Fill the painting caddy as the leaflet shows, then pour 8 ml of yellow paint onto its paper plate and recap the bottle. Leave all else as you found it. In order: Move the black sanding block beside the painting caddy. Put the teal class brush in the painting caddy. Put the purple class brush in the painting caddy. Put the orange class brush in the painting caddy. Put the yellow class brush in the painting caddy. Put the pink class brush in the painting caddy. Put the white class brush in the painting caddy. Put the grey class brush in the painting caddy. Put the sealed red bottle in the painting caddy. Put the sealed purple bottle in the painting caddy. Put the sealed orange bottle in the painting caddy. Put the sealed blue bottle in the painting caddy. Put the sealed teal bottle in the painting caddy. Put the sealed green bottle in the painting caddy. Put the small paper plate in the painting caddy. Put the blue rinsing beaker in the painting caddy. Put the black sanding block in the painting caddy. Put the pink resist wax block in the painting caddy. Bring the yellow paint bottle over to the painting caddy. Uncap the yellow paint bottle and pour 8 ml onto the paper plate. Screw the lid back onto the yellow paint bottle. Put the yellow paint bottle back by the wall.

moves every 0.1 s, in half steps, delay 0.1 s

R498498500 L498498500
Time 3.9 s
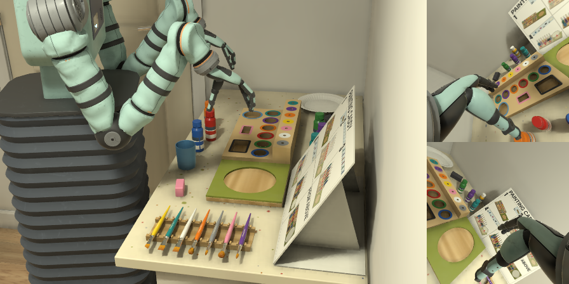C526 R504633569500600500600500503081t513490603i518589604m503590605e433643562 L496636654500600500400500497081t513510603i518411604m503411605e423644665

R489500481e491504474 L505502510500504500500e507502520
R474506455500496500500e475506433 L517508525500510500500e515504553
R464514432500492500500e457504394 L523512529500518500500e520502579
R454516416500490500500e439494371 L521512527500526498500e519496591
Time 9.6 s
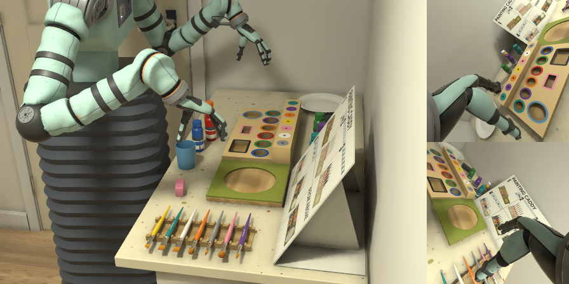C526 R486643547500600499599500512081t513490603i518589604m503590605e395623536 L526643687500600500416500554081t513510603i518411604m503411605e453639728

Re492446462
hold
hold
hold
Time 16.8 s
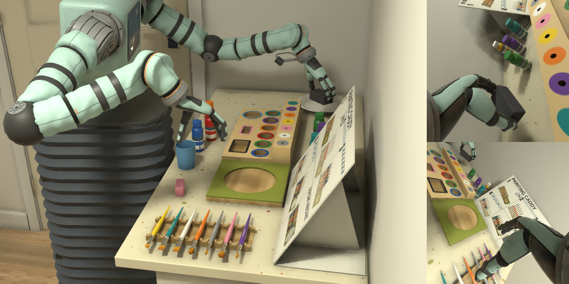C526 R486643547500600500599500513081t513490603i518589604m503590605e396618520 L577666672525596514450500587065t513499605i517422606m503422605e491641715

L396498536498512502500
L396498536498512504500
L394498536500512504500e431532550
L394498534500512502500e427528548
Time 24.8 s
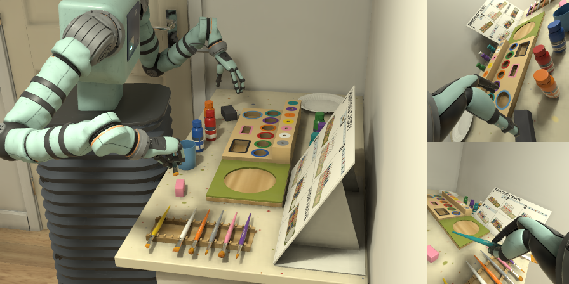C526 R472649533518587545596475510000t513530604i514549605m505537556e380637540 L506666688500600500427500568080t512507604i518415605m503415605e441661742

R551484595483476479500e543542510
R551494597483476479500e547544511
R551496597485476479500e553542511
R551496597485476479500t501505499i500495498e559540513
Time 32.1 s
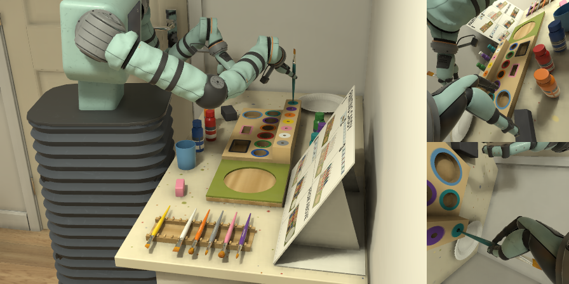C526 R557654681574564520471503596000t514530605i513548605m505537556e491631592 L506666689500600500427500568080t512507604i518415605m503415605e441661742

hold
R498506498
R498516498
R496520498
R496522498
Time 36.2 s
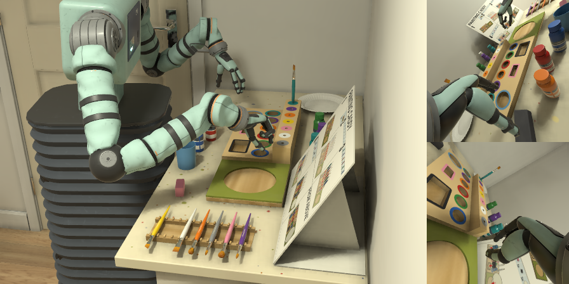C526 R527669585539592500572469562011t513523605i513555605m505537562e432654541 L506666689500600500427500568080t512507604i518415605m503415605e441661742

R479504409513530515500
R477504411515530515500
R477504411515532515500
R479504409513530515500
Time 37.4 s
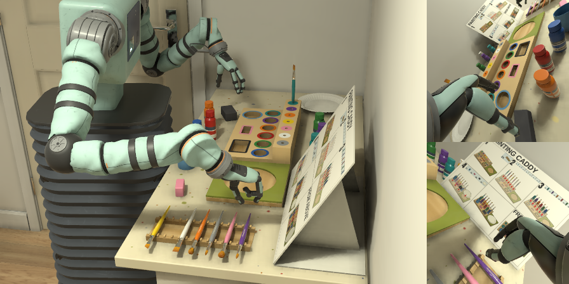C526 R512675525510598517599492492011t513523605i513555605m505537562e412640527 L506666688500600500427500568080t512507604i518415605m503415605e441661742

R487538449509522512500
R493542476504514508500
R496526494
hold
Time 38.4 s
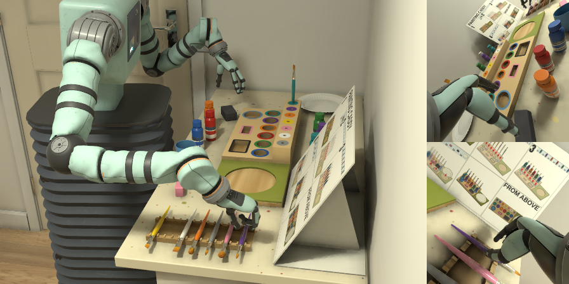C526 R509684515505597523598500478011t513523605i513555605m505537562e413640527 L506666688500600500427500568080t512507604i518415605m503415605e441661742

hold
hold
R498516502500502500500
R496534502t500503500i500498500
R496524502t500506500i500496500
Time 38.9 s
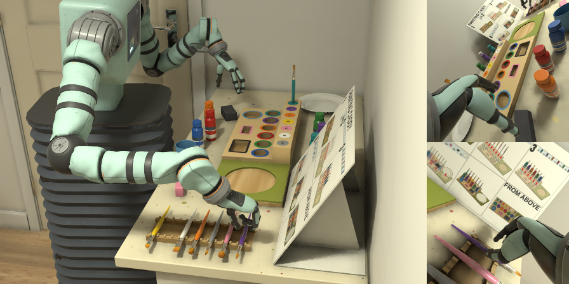C526 R510685516505597523597500477011t513523605i513555605m505537562e413641528 L506666688500600500427500568080t512507604i518415605m503415605e441661742

R496508502i500496500
Rt499505500i500496500
R498498500t499505500i500495500
R498500500t500505500
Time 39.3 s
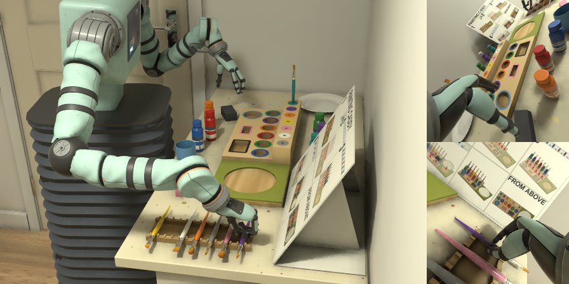C526 R509689516505597523597500477003t513529605i513551605m505537562e413643529 L506666688500600500427500568080t512507604i518415605m503415605e441661742

Rt500501500
Rt501505498i501496498m500500499
Rt500506498i501494498m500500497
Rt500508498i501494498
Rm500500497
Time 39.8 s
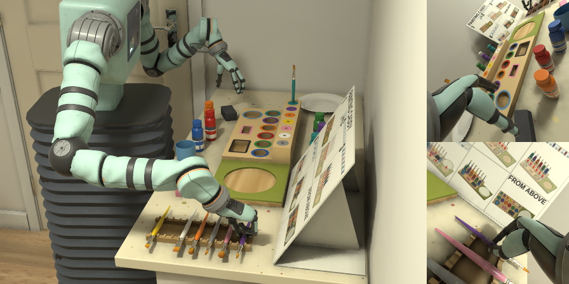C526 R509690516505597523597500477000t513530605i513549605m505537561e414643529 L506666688500600500427500568080t512507604i518415605m503415605e441661742

R498492502m500500497
R500464502498496498500
R500430502494492494500
R496406502487486489500t501506498m500500498e481470481
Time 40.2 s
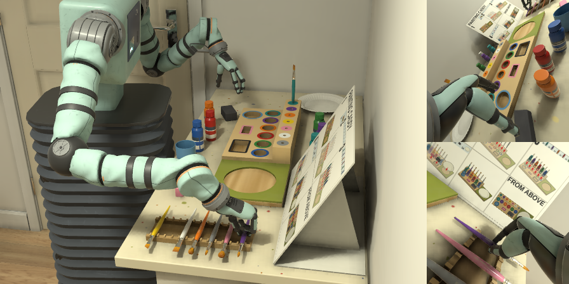C526 R509687516506597522598499478000t512531605i513549605m505537558e413642528 L506666688500600500427500568080t512507604i518415605m503415605e441661742

R496394504481480483500
R498388508479478481500
R499390516479476481500
R506402540479474481500e493476488
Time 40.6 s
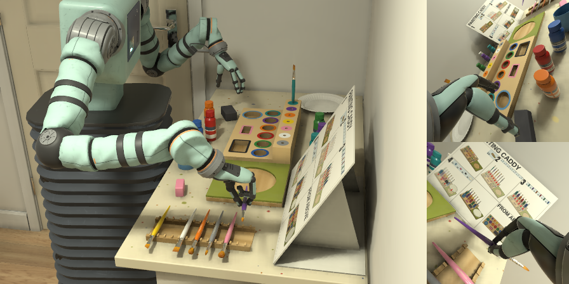C526 R509665516514598510599486492000t513531605i513549605m506537556e408634524 L506666688500600500427500568080t512507604i518415605m503415605e441661742

R514418563479476481500e506490494
R521446585477476481500e514508501
R524472601479476481500e523524511
R526486609479476481500e529534518
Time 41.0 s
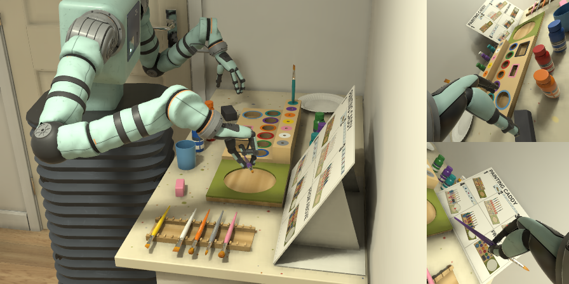C526 R513648528527596497595473514000t513531605i513549605m506537556e409631522 L506666688500600500427500568080t512507604i518415605m503415605e441661742

R526494609479476481500e535542522
R526498609479476481500e539544526
R526498609479474481500e544544530
R524498609479474481500e548544535
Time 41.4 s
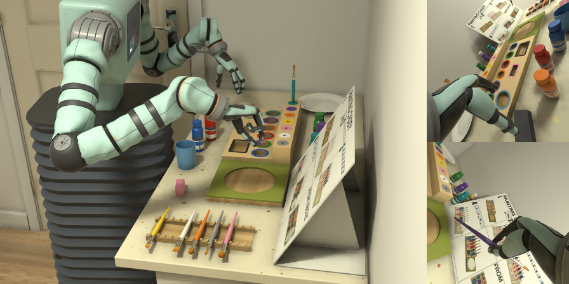C526 R520647552542590487587465536000t513531605i513549605m506537556e417640527 L506666688500600500427500568080t512507604i518415605m503415605e441661742

R524500607479476481500
R526498607479476481500
R526498607479476481500
R526500607479476481500
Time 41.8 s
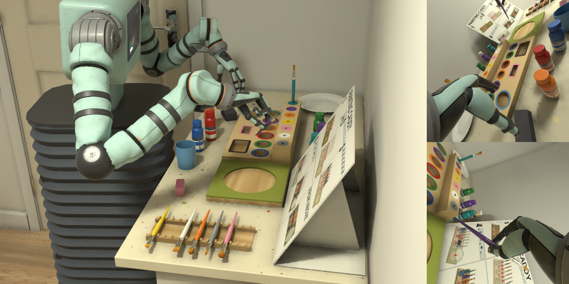C526 R527646575557580481573462557000t513531605i513549605m506537556e428649535 L506666688500600500427500568080t512507604i518415605m503415605e441661742

R526500607479474481500
R526502605479474481500
R526502605479476481500
R526500605479476483500
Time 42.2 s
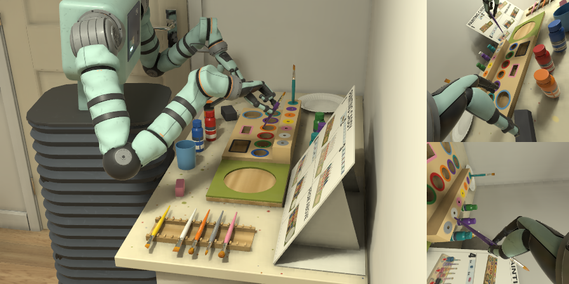C526 R533646598571567480555464575000t513531605i513549605m506537556e441655545 L506666689500600500427500568080t512507604i518415605m503415605e441661742

R526502605479476483500
R526502603479474481500
R528502603477474481500
R528502603477476483500
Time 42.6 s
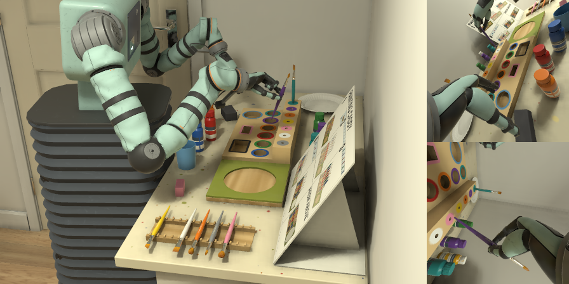C526 R540646622583553484536471589000t513531605i513549605m506537556e454656556 L506666689500600500427500568080t512507604i518415605m503415605e441661742

R528502603479476483500
R528502603479474481500
R528502603479474481500
R528504601479476483500
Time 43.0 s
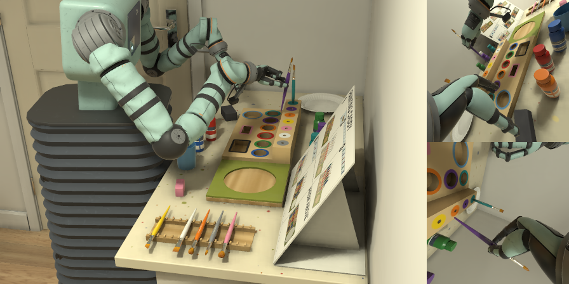C526 R547646645592538492516484598000t513531605i513549605m506537556e468653567 L506666689500600500427500568080t512507604i518415605m503415605e441661742

R527508595479476485500
R520518575485482489500
R513524549492490494500
R507516522496496498500
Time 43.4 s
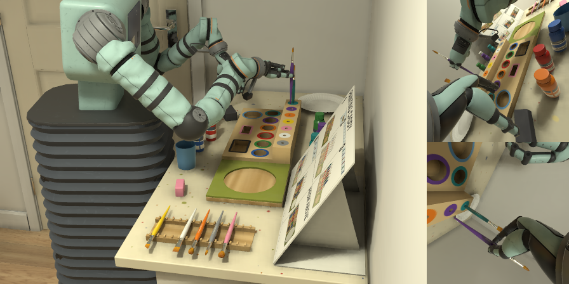C526 R553648666596527502499498600000t513531605i513549605m506537556e478647578 L506666689500600500427500568080t512507604i518415605m503415605e441661742

hold
hold
hold
hold
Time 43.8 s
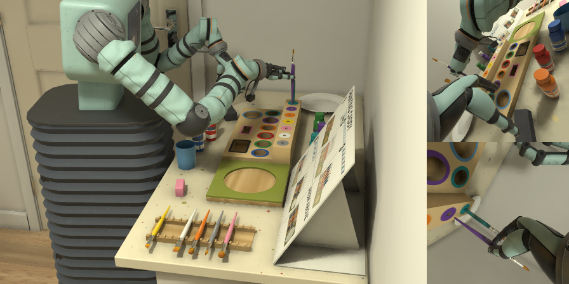C526 R554651670597526503497500600000t513531605i513549605m506537556e479646581 L506666689500600500427500568080t512507604i518415605m503415605e441661742

hold
R498498496
hold
R498498496
hold
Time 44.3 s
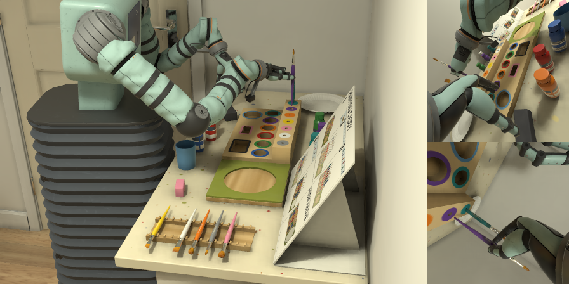C526 R554651669596526503497500600000t513531605i513549605m506537556e479646581 L506666689500600500427500568080t512507604i518415605m503415605e441661742

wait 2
R498504498502500498500
R496510496
R496512496504500498500
R498510498
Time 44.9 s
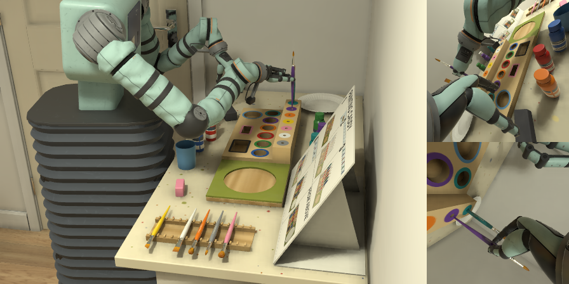C526 R554652669597525503497499600000t513531605i513549605m506537556e478647581 L506666689500600500427500568080t512507604i518415605m503415605e441661742

hold
hold
R498498498
hold
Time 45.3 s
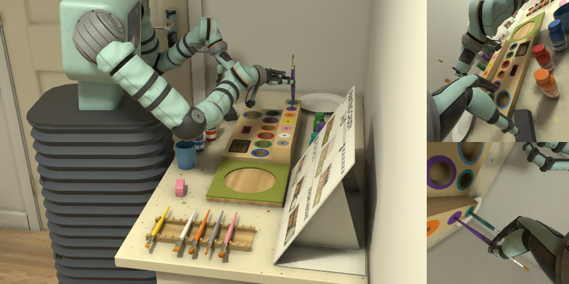C526 R554654669597525503497498600000t513531605i513549605m506537556e477649581 L506666689500600500427500568080t512507604i518415605m503415605e441661742

R498498498
R496506500
R496516500
R498520498
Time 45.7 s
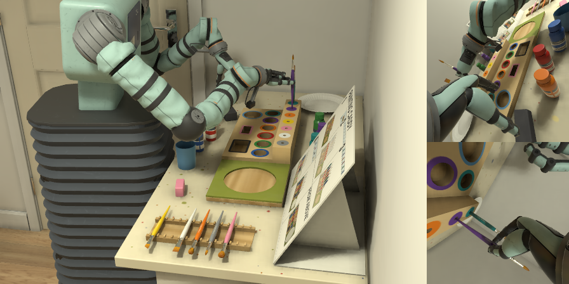C526 R554655669597525503497498600000t513531605i513549605m506537556e476649581 L506666689500600500427500568080t512507604i518415605m503415605e441661742

R498522496
R498526498
R498530498
R498530498
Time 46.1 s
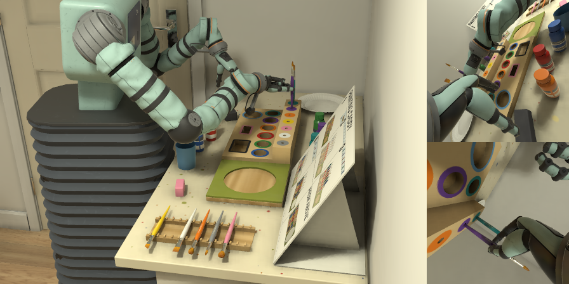C526 R554661669597524503497498600000t513531605i513549605m506537556e474651582 L506666689500600500427500568080t512507604i518415605m503415605e441661742

R498526498
R498514498
R498504498
hold
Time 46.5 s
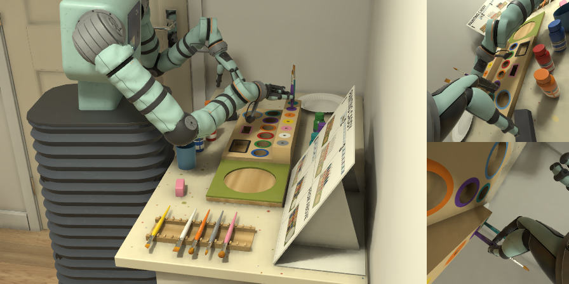C526 R554667669597524503497498600000t513531605i513549605m506537556e471653584 L506666689500600500427500568080t512507604i518415605m503415605e441661742

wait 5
R498496500
hold
hold
R496496498
Rt501503499i501497499
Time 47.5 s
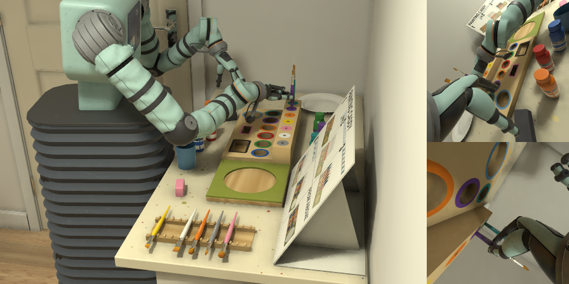C526 R554667669597525503497498600000t513531605i513549605m506537556e471653584 L506666689500600500427500568080t512507604i518415605m503415605e441661742

R498498498t499500500i500499500
Rt500499500i500501500
Rt500498500i500502500
R498494498t500498500i499502500
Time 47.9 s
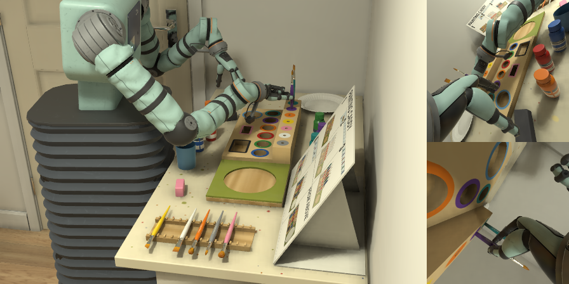C526 R554667669597525503497498600001t512530605i513550606m506537556e471654584 L506666689500600500427500568080t512507604i518415605m503415605e441661742

Rt500497500i499503500
R484486497t500493500i499506500m500500502
R458474496i500504500m500499503
R447466479504504504500t500497500i500502500m500499503
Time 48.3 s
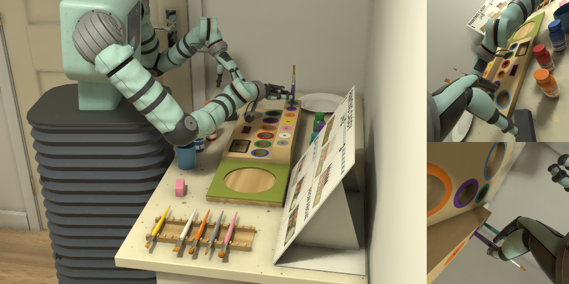C526 R553666669597525504497498600007t512526605i513554606m506537556e471654583 L506666689500600500427500568080t512507604i518415605m503415605e441661742

R453464449515512511500m500499503
R462470424523518517500
R463482414525520521500m500500502
R463492410525522521500
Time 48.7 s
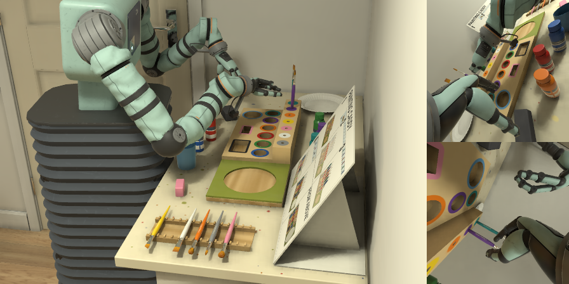C526 R542660659595532499505489599010t512523605i513556606m506536560e463658575 L506666689500600500427500568080t512507604i518415605m503415605e441661742

R463494410525522519500m500501502
R463494410523522519500
R465496408523522521500
R465496408525522521500
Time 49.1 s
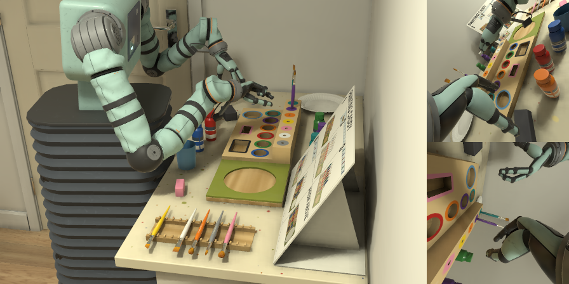C526 R534659640588547492523473593011t512523605i513556606m506536562e448663566 L506666689500600500427500568080t512507604i518415605m503415605e441661742

R463496408525522519500
R463496408523522521500
R465494408523522521500
R465496410525522519500
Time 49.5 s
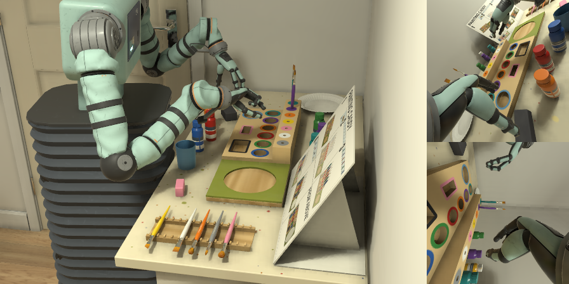C526 R526659620578562490542461582011t512523605i513556606m506537562e433663557 L506666689500600500427500568080t512507604i518415605m503415605e441661742

R465496408525522519500
R463496408523522521500
R463496408523522521500
R465496408523522521500
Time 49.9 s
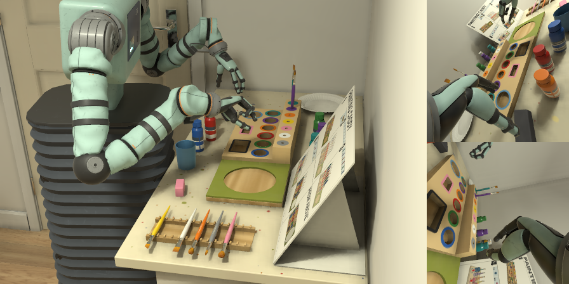C526 R517659600566575492560455566011t512523605i513556606m506537562e419659548 L506666689500600500427500568080t512507604i518415605m503415605e441661742

R465496408523520521500
R465498406525522521500
R465496406525522521500
R463496408523522521500e444442463
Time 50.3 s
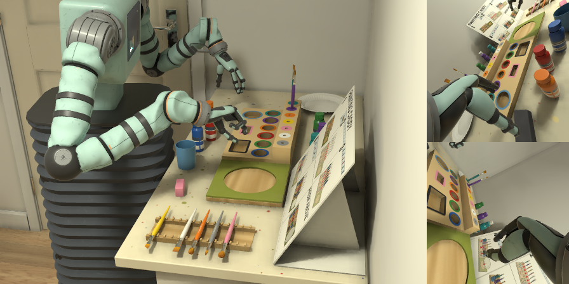C526 R509659580552585498576455548011t512523605i513556606m506537562e406649537 L506666689500600500427500568080t512507604i518415605m503415605e441661742

R463496408523522521500e446438469
R465496408523522521500
R465498408523522519500
R465498408523522519500
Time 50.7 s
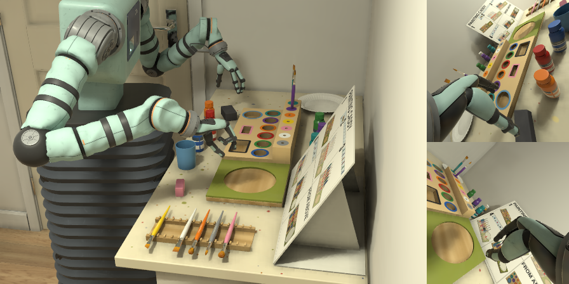C526 R501659560538592507588461527011t512523605i513556606m506537562e394634529 L506666688500600500427500568080t512507604i518415605m503415605e441661742

R465496408523520521500e467422476
R463500408523520521500
R463504408523520521500
R467518414523520521500
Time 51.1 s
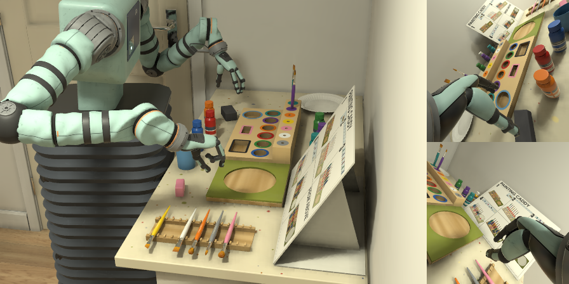C526 R492659540526594520596472506011t512523605i513556606m506537562e386617524 L506666688500600500427500568080t512507604i518415605m503415605e441661742

R470538422523522521500
R476558437521522521500
R484578461521520521500
R493580480519518517500
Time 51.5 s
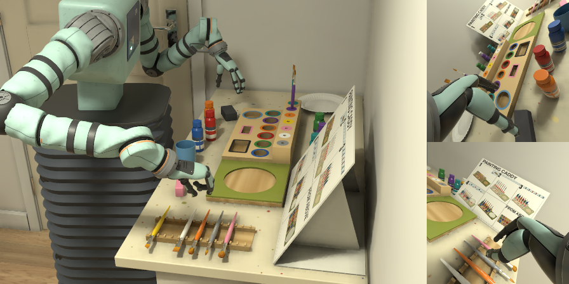C526 R485668524516593534598488487011t512523605i513556606m506537562e386614523 L506666688500600500427500568080t512507604i518415605m503415605e441661742

R498566492513512511500
R498542498506506508500
R498516502
hold
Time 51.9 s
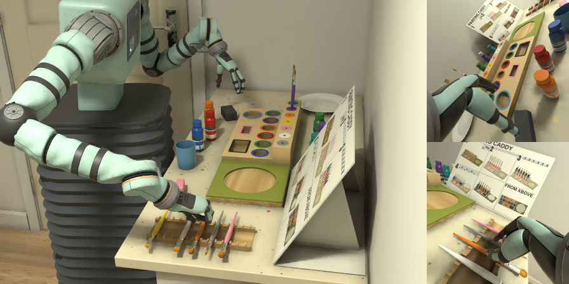C526 R484683521511589544597500477011t512523605i513556606m506537562e390620523 L506666688500600500427500568080t512507604i518415605m503415605e441661742

R498496502
hold
R498506502
R498526502
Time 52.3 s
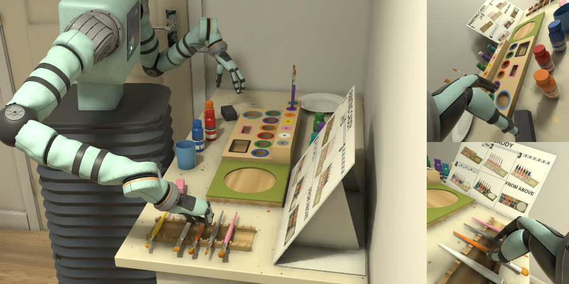C526 R484684521510589543597500477011t512523605i513556606m506537562e390620523 L506666688500600500427500568080t512507604i518415605m503415605e441661742

R498530504t500507500i500494500
R498514502498502500500
Rt500507500i500493500
R498498502t500507500i501493500
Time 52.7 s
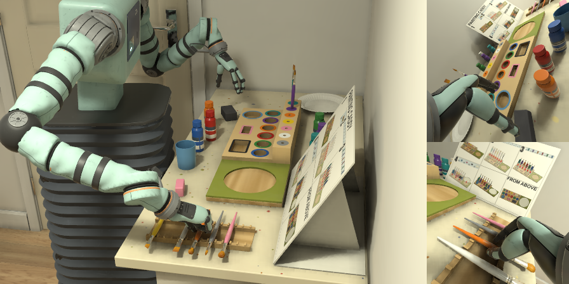C526 R484689521511590543597500477004t512528605i513552606m506537562e391624524 L506666688500600500427500568080t512507604i518415605m503415605e441661742

R498500502
Rt501505498i501495498
Rt501507497i501493497m500500497
R500500502
